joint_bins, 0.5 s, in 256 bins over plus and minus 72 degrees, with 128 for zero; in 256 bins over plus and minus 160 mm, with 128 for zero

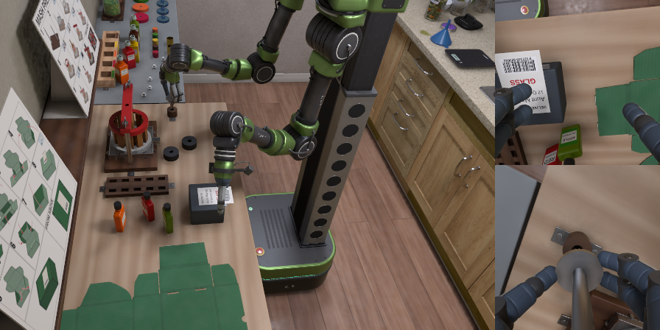R joints -12 9 103 -38 -96 -118, 537 -194 95, -1 0 -100, -51 86 0, 38, tips 0 -27 145, 12 28 146, -12 28 147. L joints 25 2 127 -32 -101 -139, 406 434 177, 0 0 -100, 18 98 0, 90, tips 0 54 146, 12 -53 147, -12 -52 146. Torso joints 687. Base. Camera 555 1306 1170, -17 -70 -69, -98 16 9

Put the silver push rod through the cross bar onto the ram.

120 145 127 138 128 100 47 128 128 128 128 128 128 128 128 128 128 128 128 128 128 128 183 128 128 128 128 128 128 128 128 128 128 128 128 128
